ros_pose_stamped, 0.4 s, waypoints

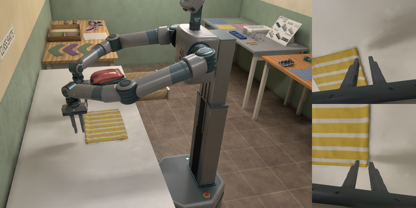R 704 -179 856, -9 4 -99, 99 -10 -10, 29. L 734 110 856, -10 -2 -99, 99 -11 -10, 29. Base. Camera 679 1534 1805, -23 -84 -49, -97 24 4
right_pose: {position: {x: 0.7040, y: -0.1789, z: 0.8561}, orientation: {x: -0.742, y: -0.668, z: 0.021, w: 0.046}}
right_gripper: {position: 0.0285}
left_pose: {position: {x: 0.7341, y: 0.1098, z: 0.8560}, orientation: {x: -0.743, y: -0.668, z: 0.044, w: 0.026}}
left_gripper: {position: 0.0289}
base: {forward: 0.0000, left: 0.0000, turn_left: 0.000}

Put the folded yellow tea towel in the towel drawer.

right_pose: {position: {x: 0.6328, y: -0.1584, z: 0.8897}, orientation: {x: -0.829, y: -0.558, z: -0.007, w: 0.022}}
right_gripper: {position: 0.0335}
left_pose: {position: {x: 0.7333, y: 0.0888, z: 0.8885}, orientation: {x: -0.830, y: -0.557, z: 0.019, w: 0.005}}
left_gripper: {position: 0.0339}
base: {forward: -0.0002, left: 0.0000, turn_left: 0.000}
